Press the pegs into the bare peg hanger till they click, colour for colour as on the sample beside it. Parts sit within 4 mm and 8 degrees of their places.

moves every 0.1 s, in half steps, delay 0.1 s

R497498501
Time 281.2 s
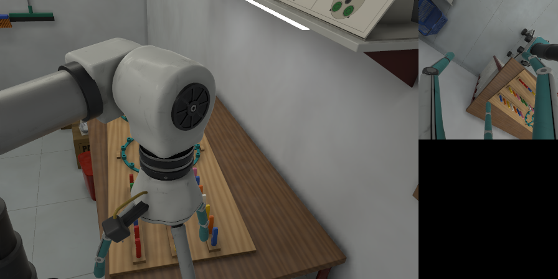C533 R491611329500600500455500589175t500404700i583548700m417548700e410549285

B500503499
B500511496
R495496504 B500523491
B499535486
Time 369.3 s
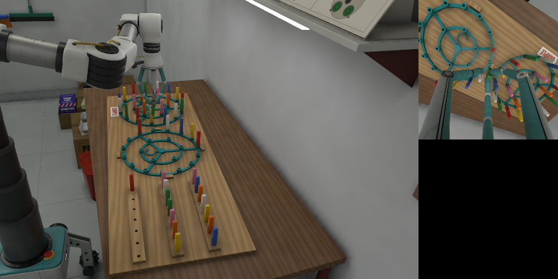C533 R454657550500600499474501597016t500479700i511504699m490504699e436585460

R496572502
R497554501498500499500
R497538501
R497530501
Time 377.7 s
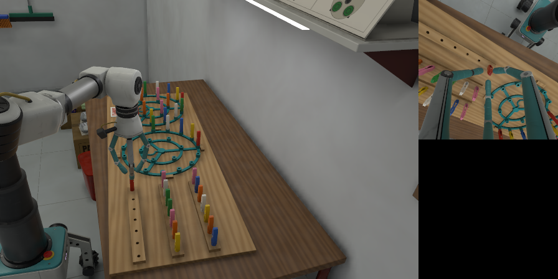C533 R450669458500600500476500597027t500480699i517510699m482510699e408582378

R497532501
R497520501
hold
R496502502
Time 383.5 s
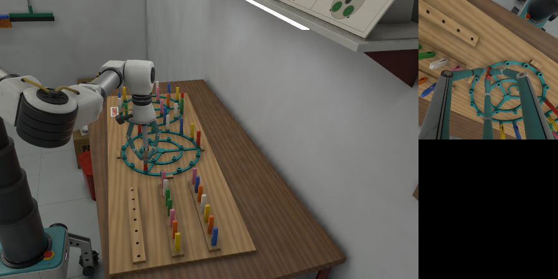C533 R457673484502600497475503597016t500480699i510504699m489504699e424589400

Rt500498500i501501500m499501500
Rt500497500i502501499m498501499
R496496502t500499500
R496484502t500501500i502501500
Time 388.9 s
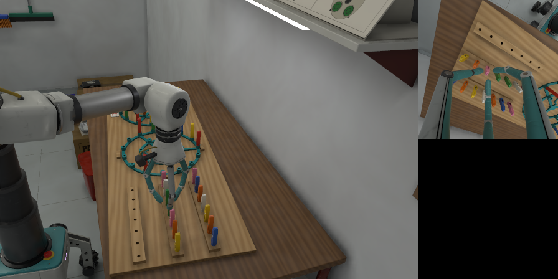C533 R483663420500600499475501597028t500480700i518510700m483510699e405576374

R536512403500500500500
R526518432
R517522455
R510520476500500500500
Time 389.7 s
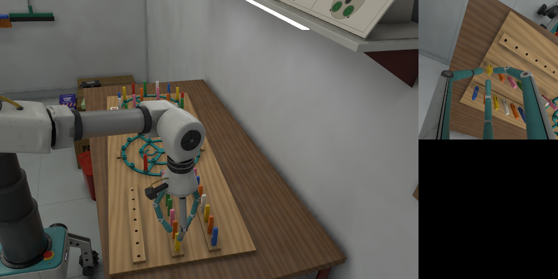C533 R490668402500600500475500597028t500480700i518510700m483510699e404577374

hold
hold
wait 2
R496512502e501500503
R495528501501502498500e507504504
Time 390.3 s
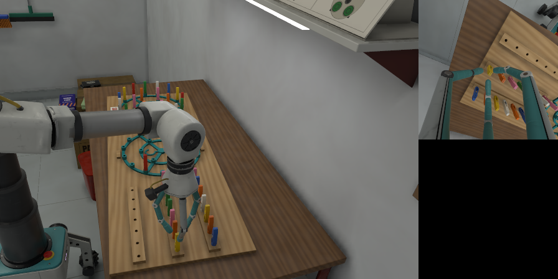C533 R490668402500600500475500597028t500480700i518510700m483510699e404577374

R496534502
R495532501
R497518501
hold
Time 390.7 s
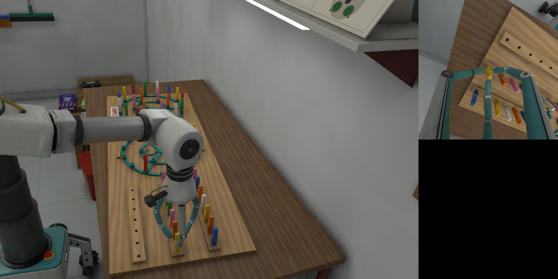C533 R490674402500600500476500597028t500480700i518510700m483510699e404578374

hold
hold
R496498502
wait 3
Ri492496498m506496499
hold
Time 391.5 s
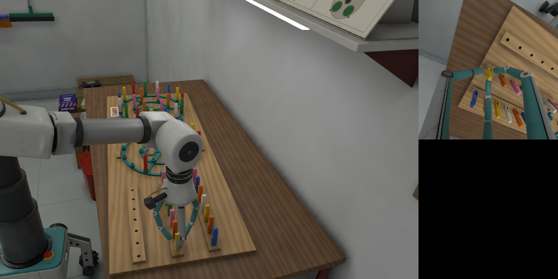C533 R490675402500600500476500597028t500480700i518510700m483510699e404578374

Ri492496498m506496499
Ri494496499m506497499
Ri494496499m507497499
Ri494497499m507498499
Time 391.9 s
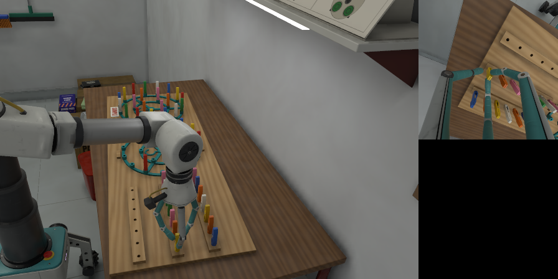C533 R490675402500600500476500597017t500480700i511506698m488505698e404578374

Ri494499499m506500499
Ri494500499
hold
hold
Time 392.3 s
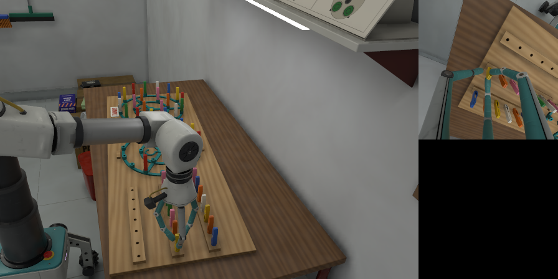C533 R490675402500600500476500597016t500480700i511504699m489505699e404578374

R499478502
R499456502
R497420505
R493394512
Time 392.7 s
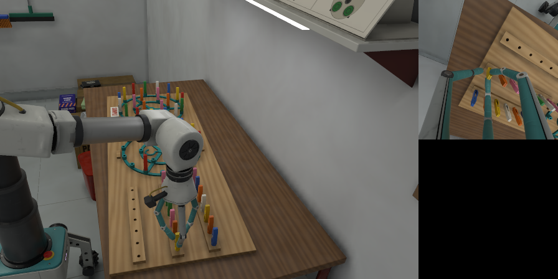C533 R490672402500600500476500597016t500480700i511505699m489505699e404578374

R482386536499500502500
R469394565
R453424596
R445454618e505488503
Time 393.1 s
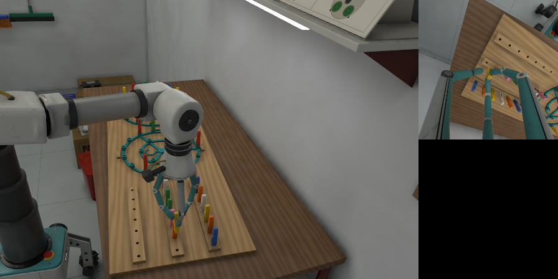C533 R488656406500600500476500597016t500480700i511505699m489505699e403574372

R438480630
R437490635
R436496637
R435498638
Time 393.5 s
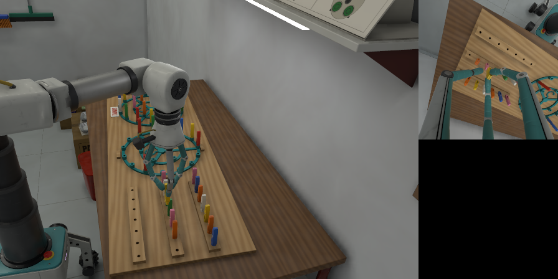C533 R480651426500600500476500597016t500480700i511505699m489505699e405572373

R434498637
R434498637
R435498636e541512545
R434498637e544512551
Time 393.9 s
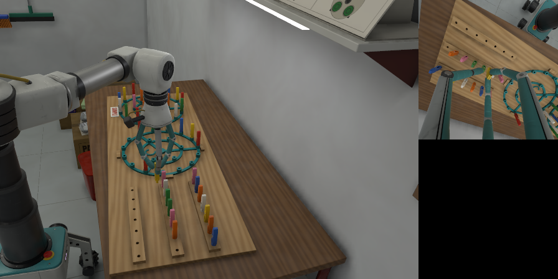C533 R470651447500600499476501597016t500480700i511505699m489505699e410575379

R435498638e547512558
R435498638e552514570
R436498637
R436496637
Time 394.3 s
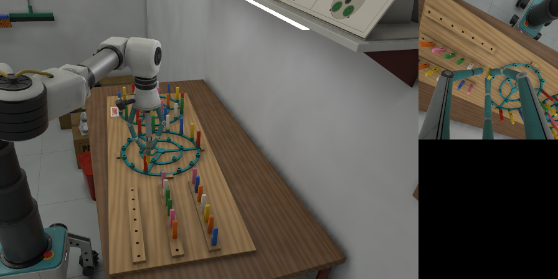C533 R461651469500600500476500597016t500480700i511505699m489505699e419577389

R435498636
R434498637
R434498637
R436496637e542514610
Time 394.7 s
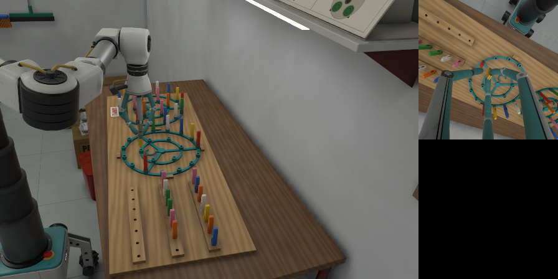C533 R451651491500600500476500597016t500480700i511505699m489505699e428580403

R436498637e537512615
R438498633e532508616
R442498619503498499500
R451498599
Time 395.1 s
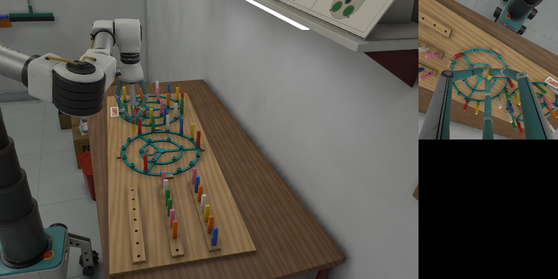C533 R442651513499600499476500597016t500480700i511505699m489505699e435582422

R463498576
R472500556
R481502537500500500500
R486502524
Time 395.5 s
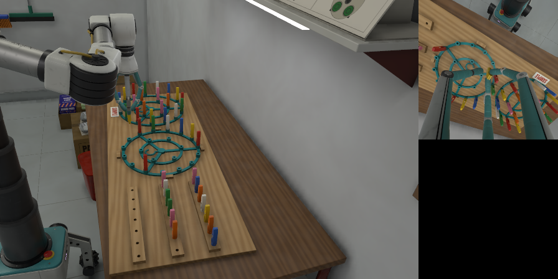C533 R435651527500600500475500597016t500480700i511505699m489505699e437583435

hold
hold
hold
hold
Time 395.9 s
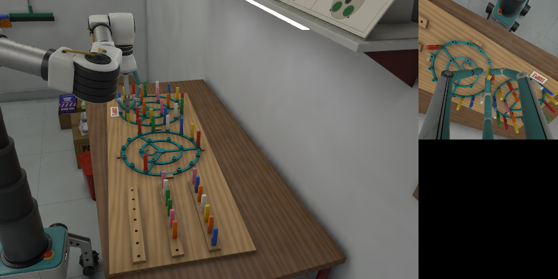C533 R434652530500600500475500597016t500480700i511505699m489505699e437584438

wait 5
R497530505496502500500
R496560507491506499500
R496584507
R497586505
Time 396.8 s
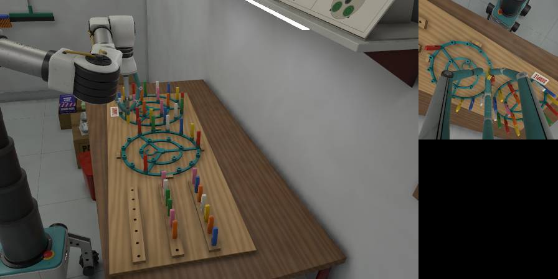C533 R434655530500600498476502597016t500480700i511505699m489505699e437585440

R496572502
R496554500500500500500
R497538501
R496530502
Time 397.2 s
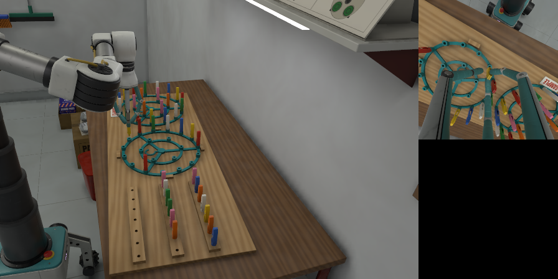C533 R434668530499600496478504597016t500480700i511505699m489505699e435592442

R496522502
R497516501
hold
R499504502
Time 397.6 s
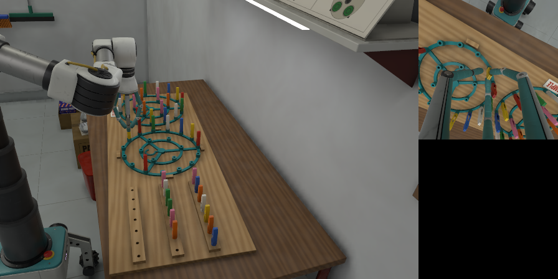C533 R434672530499600496478503597016t500480700i511505699m489505699e435594442

hold
hold
R497500501
hold
hold
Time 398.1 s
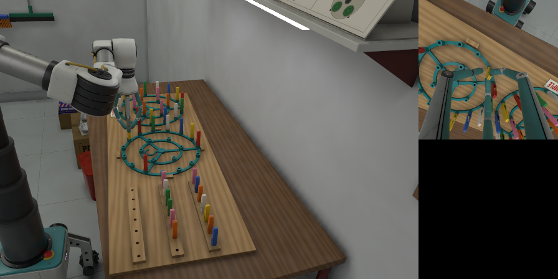C533 R434673530499600496478503597016t500480700i511505699m489505699e435594442

Ri497500499m503500499
Ri500500501m501500500
Rt500499500i501501500m499501500
Rt500498500i501501500m498501500
Rt500497500i502501499m498501500
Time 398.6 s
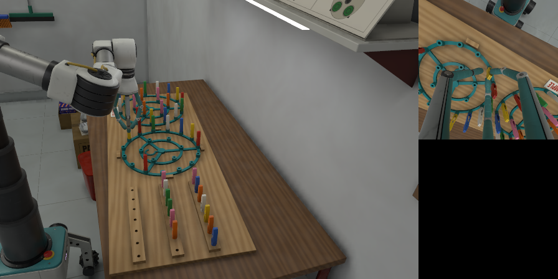C533 R434673530499600496478503597018t500479700i512505700m489505699e435594441

R496494502i502501500m498501500
R496484502t500501500i504502500m496502500
R498472503i504504500m496503500
R497464505t500503500
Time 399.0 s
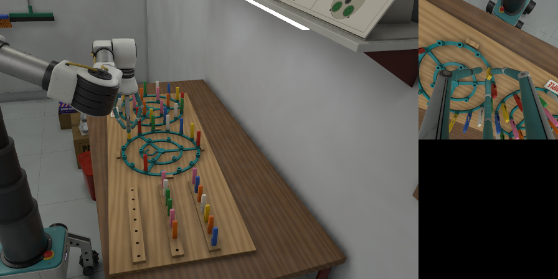C533 R434672530499600496478503597023t500477700i514506699m486507699e435594441

R496462507m498502500
R494472506
hold
hold
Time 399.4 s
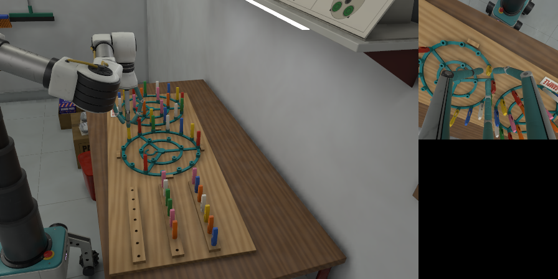C533 R434667531499600496478503597027t500480700i517510699m483510699e435592442

hold
hold
Rt500504501i495497501m505498501
hold
Rt500505500i494497500m505497500
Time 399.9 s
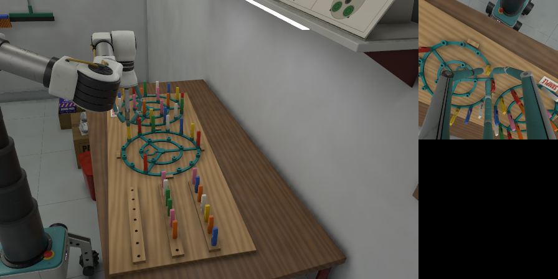C533 R433666531499600496478503597025t500481700i516509699m483509699e436592442

Rt500507499i493496498m507496499
Rt500507499i493496498m507496499
Rt500506500i493496499m507496499
Rt500506499i495497499m506497499
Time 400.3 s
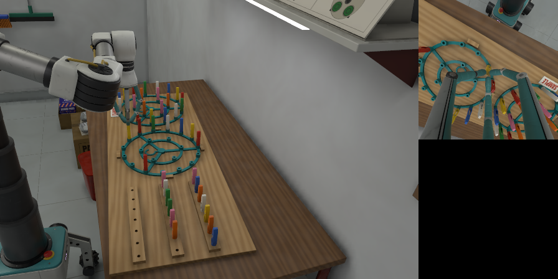C533 R433666531499600496478503597007t500489700i508504699m492505699e436592442

Rt500505499
hold
hold
R499502502
R499510502
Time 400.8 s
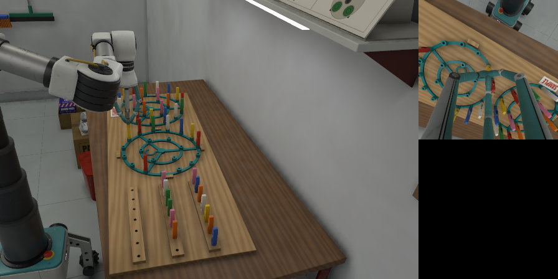C533 R433667531499600496478503597000t500493699i505503699m495503699e436592442

R497520501
R496528502e497508501
R496532500
R496538500i498500500m501500500
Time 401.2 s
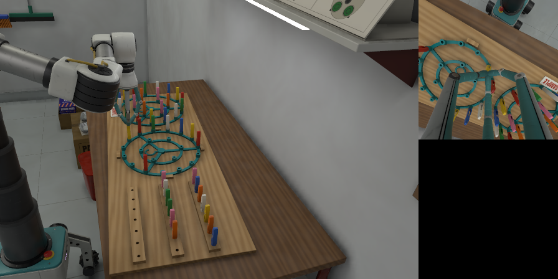C533 R434668531500600497478503597000t500493699i506501698m495502698e435592442

R497538498
Rt500504499
Rt500508498
hold
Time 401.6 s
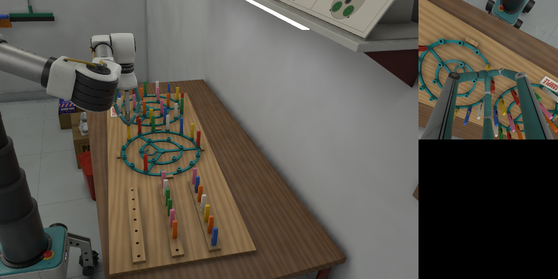C533 R434668532500600497478503597000t500492699i506500696m495501696e435592443

Rt500509497m501501501
hold
R497530498t500502500
R497506498t500501500i499500501m501500501
R499480495t500499500i500500501m500500501
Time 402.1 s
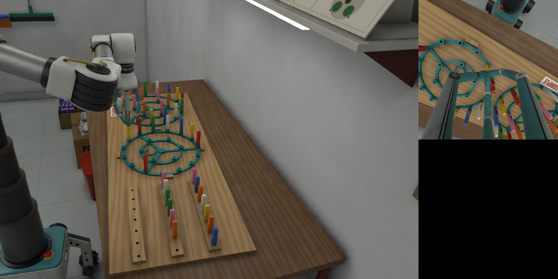C533 R434669532500600497478503597000t500493699i506501696m495501696e435592443

R508464475t500499500i502500500m499500500
R520456449t500498500i502500500m498500500
R532462417t500491500i508506501m492505501
R545478392t500488500i511508502m489508502
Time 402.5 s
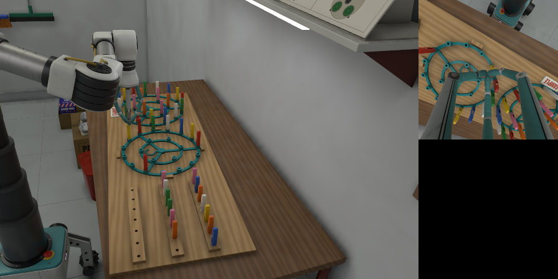C533 R436664527499600496478503597003t500491699i508501696m493502696e436590439

R554490376i509507502m491507502
R559496372t500496500m495504502
R557498371500500500500i501502501e470476381
R557498371
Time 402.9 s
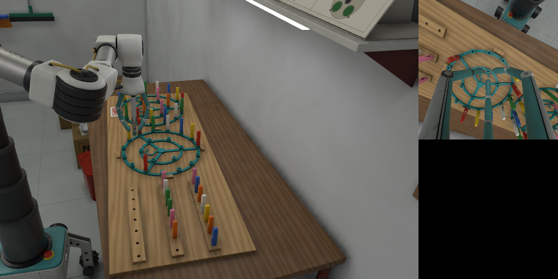C533 R444663507499600497478503597027t500480700i517509699m483510699e433587421

R557498371500498500500
R559496372
R559496372
R559498372
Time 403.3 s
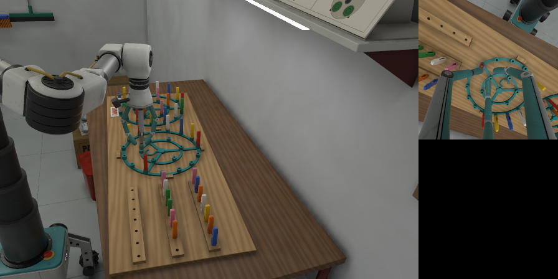C533 R454663487499600497477502597028t500480700i518510699m482510700e427583404

R559498372501500498500
R559498372e449476421
R557496371
R559496372
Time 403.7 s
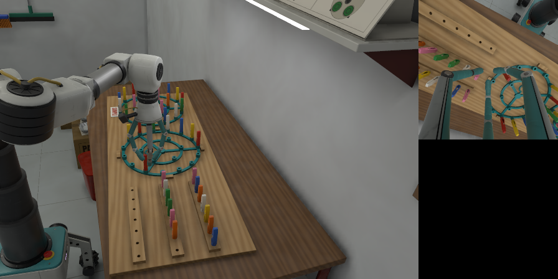C533 R463663466499600498477502597028t500480700i518510699m482510700e419581390

R559496372500498500500
R560496370
R558496369
R557498371
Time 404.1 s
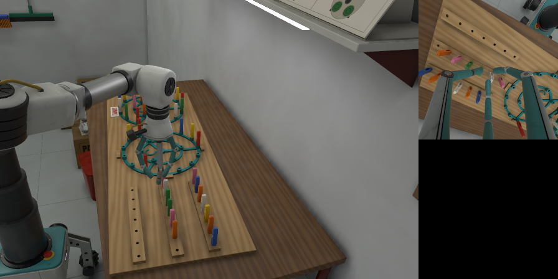C533 R473662445499600499476501597028t500480700i518510699m482510700e412577381

R557498371501500498500
R558500374e478490478
R549506389e484490484
R539512409
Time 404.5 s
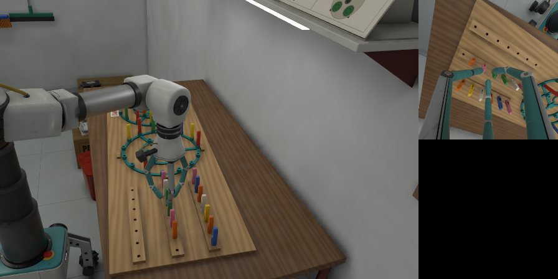C533 R482663424499600499476500597028t500480700i518510699m482510700e407576375

R527518437
R518520457501498498500
R509520477
R503516488
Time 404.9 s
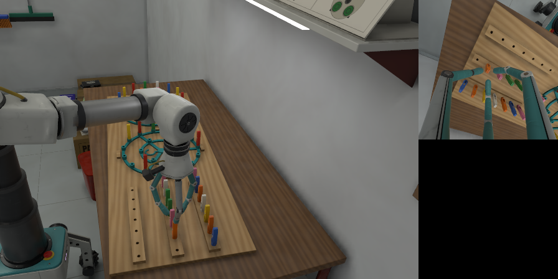C533 R487666413499600500476500597028t500480700i518510699m482510700e406575374

R499510497
hold
hold
hold
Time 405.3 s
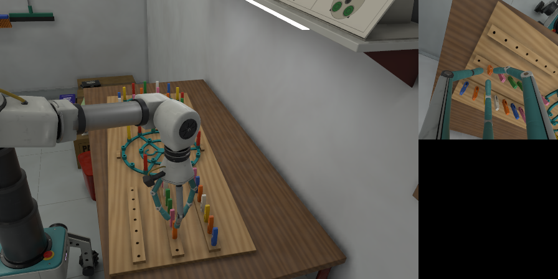C533 R488668412500600500475500597028t500480700i518510699m482510700e405576374

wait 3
R496514502
R496530502
R495536501
R496532502
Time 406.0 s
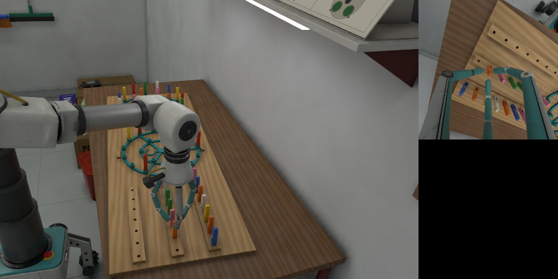C533 R488670412500600500475500597028t500480700i518510699m482510700e406577375

R496520502
hold
hold
hold
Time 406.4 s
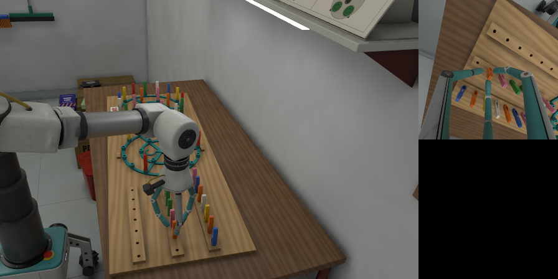C533 R487675413500600500475500597028t500480700i518510699m482510700e406578375

hold
Ri493496499m507496499
hold
Ri493496499m507496498
Ri494496499m507496498
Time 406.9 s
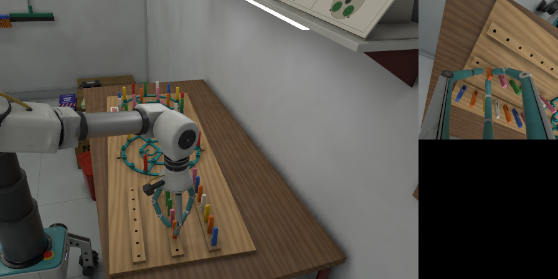C533 R487675413500600500475500597020t500480700i513507699m487507699e406578375

Ri493496499m508496498
hold
Ri493499499m506499499
Ri493500498
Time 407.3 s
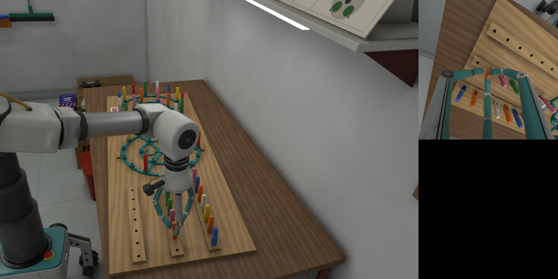C533 R487675413500600500475500597016t500480700i511504699m490504698e406578375

Rm506500498
hold
hold
R497478501
R499456502
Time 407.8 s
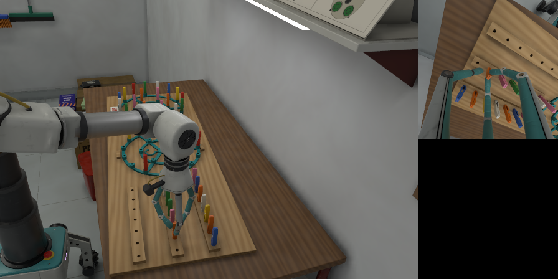C533 R488675413500600500475500597016t500480700i510504699m489504699e406578375

R498422503
R494398510
R487388534
R480394562e506470501
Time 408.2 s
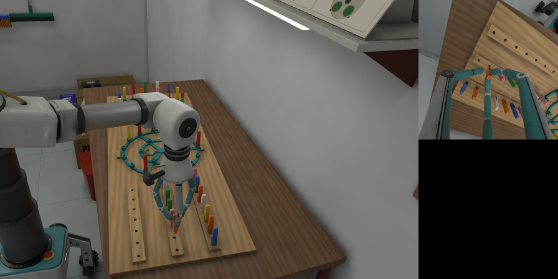C533 R488665413500600500475500597016t500480700i510505699m489504699e405576374

R469422596e518480513
R463452619e526490522
R457478633e533502531
R455490636e540508539
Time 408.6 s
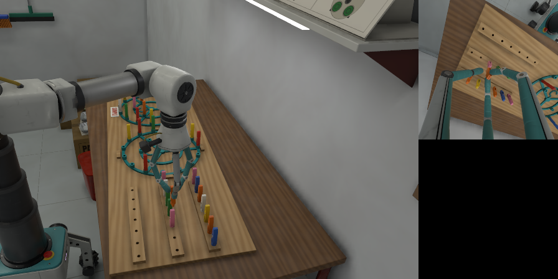C533 R484652425500600500475500597016t500480700i510505699m489504699e407572375

R454496638e540510542
R456498639e543512549
R456498639e547512555
R456498639e548512561
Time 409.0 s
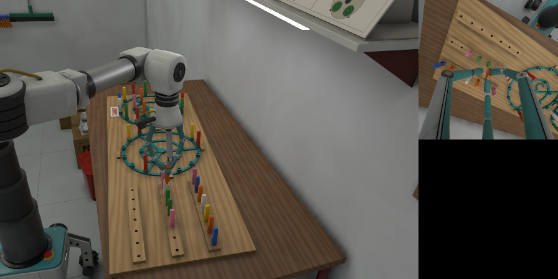C533 R478651447500600500475500597016t500480700i510505699m489504699e414573382

R453498639
R453498639
R456498639
R456498639
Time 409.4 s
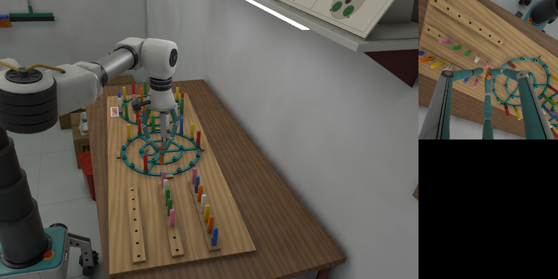C533 R471651469500600500475500597016t500480700i510505699m489504699e422575392

R456498639e548510593
R456498639
R456498639
R456498639
